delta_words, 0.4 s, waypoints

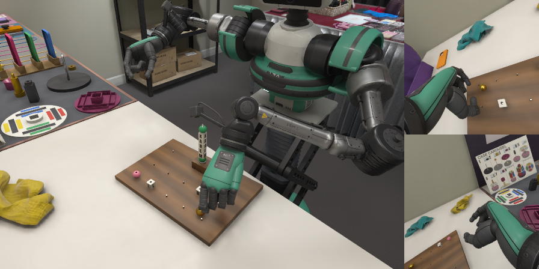R -181 341 798, 5 57 -82, -100 -1 -7, 18, tips 15 24 124, 15 70 125, 7 43 75, -10 40 66, -21 39 60. L 22 505 460, -5 100 3, 40 -1 92, 18, tips 17 -24 106, 17 -70 108, 6 -43 74, -10 -40 66, -22 -39 59. Camera 557, 0 57 82, 100 0 0

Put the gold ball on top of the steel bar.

R right 0 open 1t500500500i500500500m500500500r500500500l501500500 L left 8 down 18 near 7 tipnear 2 tipright 2 open 1t500500501i500501500m500499500r500501499l500500500
